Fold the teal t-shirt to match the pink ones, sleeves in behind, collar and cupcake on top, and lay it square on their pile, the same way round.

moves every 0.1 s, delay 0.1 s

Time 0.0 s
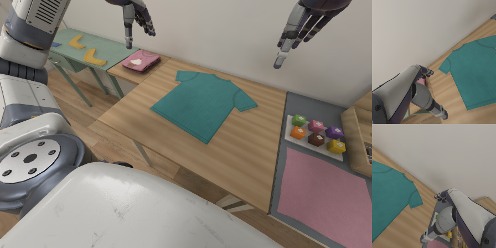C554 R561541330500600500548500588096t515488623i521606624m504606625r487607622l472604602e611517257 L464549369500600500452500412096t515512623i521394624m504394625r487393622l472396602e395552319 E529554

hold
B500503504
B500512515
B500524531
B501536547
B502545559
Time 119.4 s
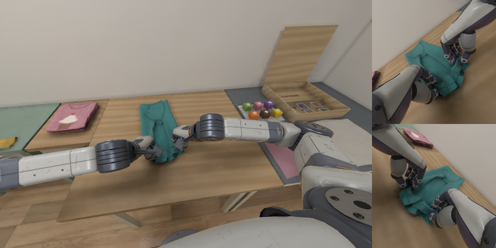C546 R495620326487599493437497577002t517542622i521559625m504559625r488554622l472556609e599587313 L469621316515599503499503400000t516458622i521442625m505443624r487447622l472444609e381570265 E482546

R500490501r500499500 L499489502
R500490501 L499489502
R500490502 L499489503
R499489502 L499489503
R499488503 L499487504
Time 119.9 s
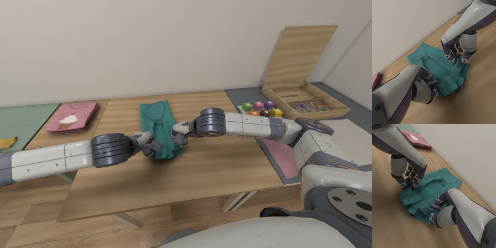C546 R495615327487599493437497577002t517542622i521559625m504559625r488553622l472555609e599585315 L468615317515599503499503400000t516458622i521442625m505443624r487447622l472444609e381567265 E482546

R499486504 L498486504
R499486504 L498486504
R498485505499500500500 L497485506499500500500
R498484507 L497483508e499487501
R497483510499500499500 L497483510e500485502
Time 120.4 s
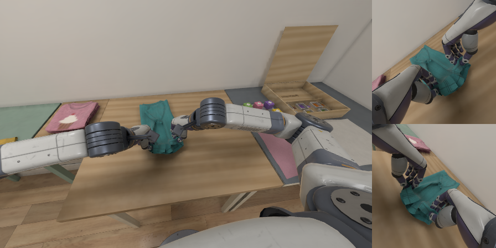C546 R494608329487599492437497577002t517542622i521559625m504559625r488553622l472555609e597582317 L467608320515599502499502400000t516458622i521442625m505443624r487447622l472444609e381563266 E482546

R497482511 L497483511499500499500
R496483513499500500500 L496483512
R495482514499500500500 L494482513
R495484515 L494483514499500500500
R495485515499500499500 L494485515
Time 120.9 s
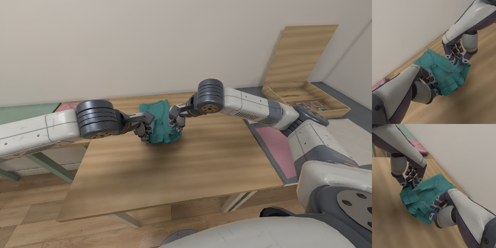C546 R492599335488599491437499577002t517542622i521559625m504559625r488553622l472555609e593578321 L465599326516599501499501400000t516458622i521442625m505443624r487447622l472444609e381556266 E482546

R495487516498500499500 L495487516498500499500
R494487518e491490507 L494488517
R494488519498500500500 L493488519498500499500
R493488520 L493488520
R492489522499500500500 L493489522498500500500
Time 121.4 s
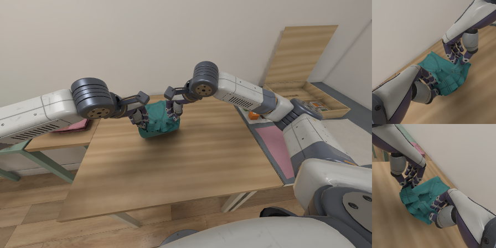C546 R489593344489599488437502577002t517542622i521559625m504559625r488553622l472555609e588575324 L462593335517599498499498400000t516458622i521442625m505443624r487447622l472444609e382554268 E482546

R492490524499500499500 L492490523
R492491524498500499500 L491491524498500499500
R492492524 L491492524
R492494524498500500500 L491494524499500499500
R492496524 L492496523498500500500e507494507
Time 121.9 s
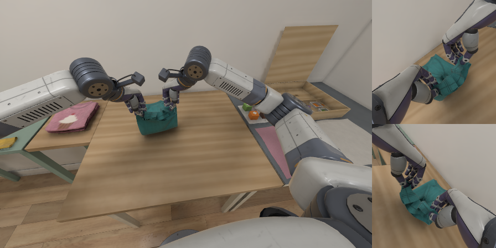C546 R485588356490598485436505577002t517542622i521559625m504559625r488553622l472555609e581572328 L458588346518598495499495400000t516458622i521442625m505443624r487447622l472444609e385553271 E482546

R492499523498500499500 L492499523498500500500
R493501523 L492500524498500499500
R492503524498501499500 L492502524
R492504524 L491504524498500499500
R491505524498500499500 L491506524
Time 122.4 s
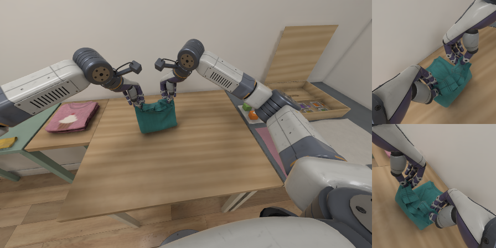C546 R481589367491598481437509577002t517542622i521559625m504559625r488553622l472555609e573571330 L454588358519598491498491400000t516458622i521442625m505443624r487447622l472444609e389552276 E482546

R492506524 L491506524498499500500
R492507524498500500500 L492506523498499499500
R492507523498500500500 L492507522
R492507521498500499500 L493508521499500499500
R493508520 L493508520499500500500
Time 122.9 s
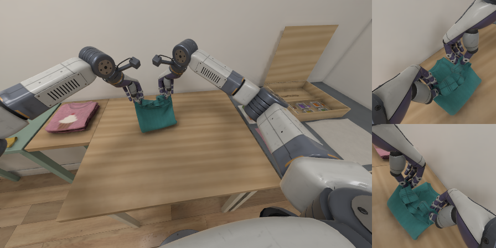C546 R477592379492597477436513576002t517542622i521559625m504559625r488553622l472555609e564570332 L450592369520597488499488401000t516458622i521442625m505443624r487447622l472444609e395554281 E482546

R494509518499501499500 L494508518498500500500
R495509517e485495503 L494509517498500500500
R495509515499500500500 L495509516
R495509514499500500500 L495509514
R495510512 L496510512500500499500
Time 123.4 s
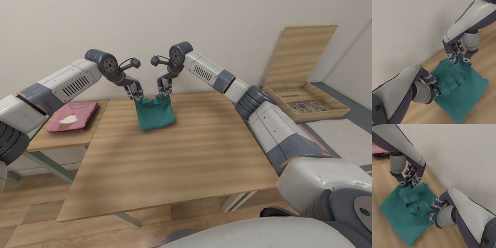C546 R474597387493597475437515576002t517542622i521559625m504559625r488553622l472555609e557569333 L447596377521597485499485401000t516458622i521442625m505443624r487447622l472444609e402556285 E482546

R496511512 L495512512499500499500
R497513511499500500500 L496513511
R497513510 L497513510
R497513509 L497513509
R496513508500500499500 L497513509499500500500
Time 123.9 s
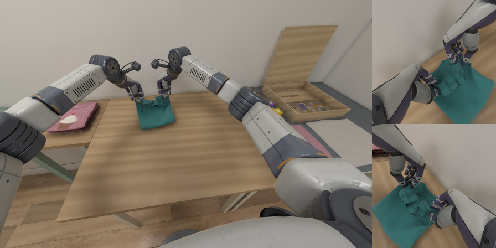C546 R473603392493596474437516576002t517542622i521559625m504559625r488553622l472555609e551570332 L445603382522596484498484401000t516458622i521442625m505443624r487447622l472444609e407560288 E482546

R497513508 L497513508
R498513507 L497513507
R498512506500500500500 L497513506
R498512505 L498511505
R498510505499500500500 L499511504
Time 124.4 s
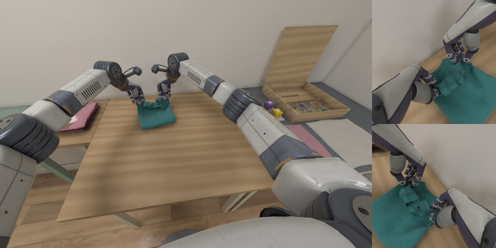C546 R471609395494596473437517576002t517542622i521559625m504559625r488553622l472555609e546571332 L444609386522596483498483401000t516458622i521442625m505443624r487447622l472444609e411562290 E482546

R499510504 L498510504499500500500
hold
R500503501
hold
hold
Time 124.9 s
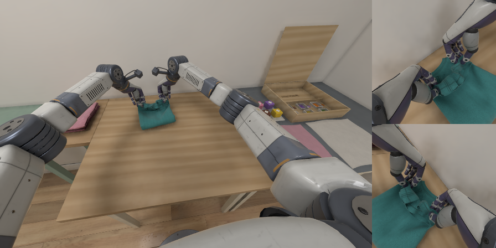C546 R471612396494596472437518576002t517542622i521559625m504559625r488553622l472555609e545572332 L443611387522596482498482402000t516458622i521442625m505443624r487447622l472444609e413563291 E482546

L500500500
hold
hold
R500499501 L500500500
hold
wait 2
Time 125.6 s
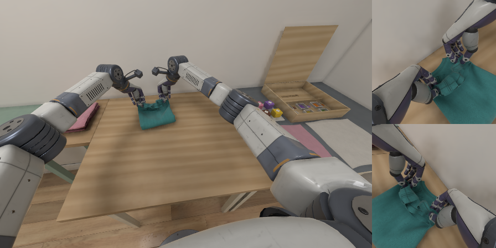C546 R471611397494596472437518576002t517542622i521559625m504559625r488553622l472555609e544571332 L443611387522596482498482402000t516458622i521442625m505443624r487447622l472444609e413563291 E482546

R499504501 L500503501
R499506502 L499506502
R499508503 L499508503
R500507503 L498507503
R499506502 L499506503
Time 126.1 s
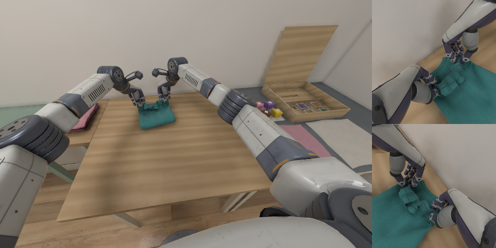C546 R471614397494596472437518576002t517542622i521559625m504559625r488553622l472555609e543572331 L443614388522596482498482402000t516458622i521442625m505443624r487447622l472444609e415565291 E482546

R499505502 L500505503
R499503502 L500504502
R500503502 L499503502
R500501502
R499500502 L500500502m500502500
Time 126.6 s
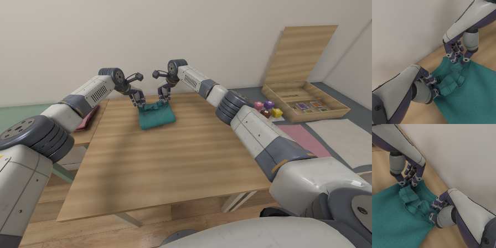C546 R470616398494596472437518576002t517542622i521559625m504559625r488553622l472555609e541572331 L443616389522596482498482402000t516458622i521442625m505443624r487447622l472444609e417565292 E482546

Rt500506498i500493498m501497499r500502500l500502500 Lt500495498i499506498m500501500r500498500l500499501
R499499501t499497501i500499500m500501500r499506500l500506500 L500499502t499504501i500500499m499497501r500494500l500494501
R500499502t498491502i500503500m500503500r500508499l500508500 L499499502t499510502i500496500m499495501r500492500l500492500
Rt498488502i500506500m500506500r500508499l501507500 L499498502t499513502i500493500m500493501r500491500l500491500
R500498501t498488501i500507500r500507500l500507500 Lt499511502i500493501r500493500l501494500
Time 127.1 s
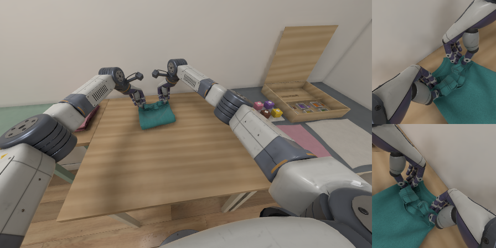C546 R470615399494596472437518576012t515534624i521561625m504562625r488561621l473563609e540571331 L443615390522596482498482402013t515466624i521439625m504439625r487439622l472436609e419565293 E482546

Rt500493500m500505500r500506500l500506500 L499498500t500507500i500495500m500495500r500494500l501495500
R500497500501500500500i500503500 L500497500501500500500i500497500
R500497500502500500500t500498500i500502500m500503500r500503500l500503500 L500496500502500501500t500502500i500498500m500497500r500497500l500497500
R500495499504500501500 L500495499504500502500e487496497
R501493499505500502500t500498500i500502500m500502500r500502500l500502500 L501493498505500502500t500502500i500498500m500498500r500498500l500498500
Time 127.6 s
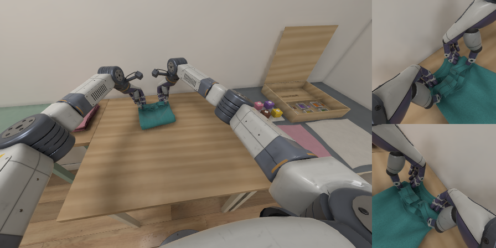C546 R470614399494597475437516576026t515526624i521567625m504568625r488568621l473570609e542572331 L442614390521597485498485401026t515474624i521433625m504433625r487432622l473431609e416564292 E482546

R501490498505500502500 L500490498505500501500
R501488498505500502500t500498500i500502500m500501500r500502500l500502500 L501489498505500501500t500502500i500498500m500498500r500498500l500498500
R500489497505500502500m500501500 L501489498505500502500
R501491497505500502500t500498500i500501500m500502500r500502500l500502500 L501490497506500502500t500502500i500498500m500498500l500498500
R501493497505500502500i500501500e516500500 L501492497506500502500r500499500
